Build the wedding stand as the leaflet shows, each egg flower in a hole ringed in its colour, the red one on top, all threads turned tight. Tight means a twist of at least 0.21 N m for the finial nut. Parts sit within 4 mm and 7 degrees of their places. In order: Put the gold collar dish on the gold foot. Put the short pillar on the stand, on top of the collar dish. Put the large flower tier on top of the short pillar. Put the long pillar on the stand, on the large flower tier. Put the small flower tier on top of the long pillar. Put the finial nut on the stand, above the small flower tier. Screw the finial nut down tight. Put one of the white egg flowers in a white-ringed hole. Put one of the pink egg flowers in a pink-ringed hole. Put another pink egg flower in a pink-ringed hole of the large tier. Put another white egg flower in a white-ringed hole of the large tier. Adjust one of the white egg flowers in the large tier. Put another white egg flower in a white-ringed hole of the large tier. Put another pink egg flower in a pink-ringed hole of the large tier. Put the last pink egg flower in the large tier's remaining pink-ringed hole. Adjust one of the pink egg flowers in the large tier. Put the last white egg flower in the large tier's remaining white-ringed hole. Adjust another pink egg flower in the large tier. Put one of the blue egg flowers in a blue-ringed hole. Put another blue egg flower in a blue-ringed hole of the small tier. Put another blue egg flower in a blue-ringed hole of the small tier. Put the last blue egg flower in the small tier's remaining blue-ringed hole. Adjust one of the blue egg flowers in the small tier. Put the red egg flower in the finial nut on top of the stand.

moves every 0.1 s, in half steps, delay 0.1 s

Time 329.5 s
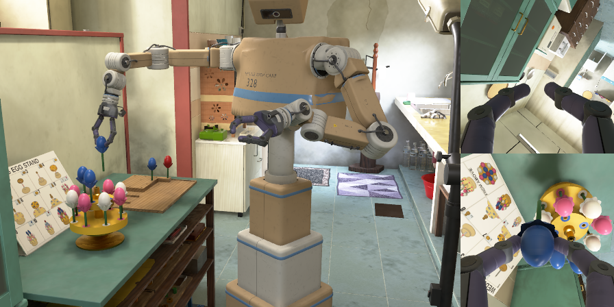C514 R381591668481595475585503448034t500475646i500525647e426515729 L512559540430514430566552445016t500516646i500484647e616573593

B509518525
hold
hold
hold
hold
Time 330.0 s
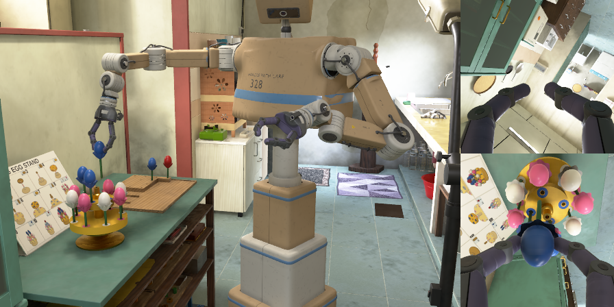C514 R383591657482595474587503451034t500475646i500525647e426516718 L520558535434513426568552448016t500516646i500484647e621573591

hold
hold
hold
hold
R502522501
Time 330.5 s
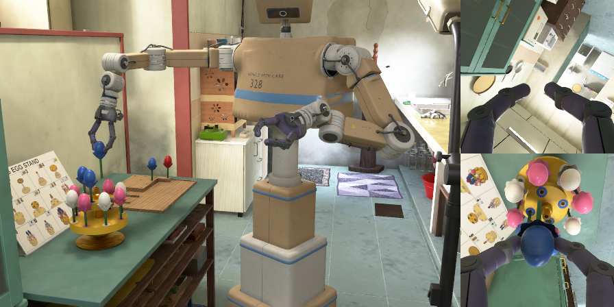C514 R383591656482595475587503451034t500475646i500525647e426516718 L520558534434514426568552448016t500516646i500484647e621573591

R501544496498500499500
R502552494
R504546495
R504534499
R504522501
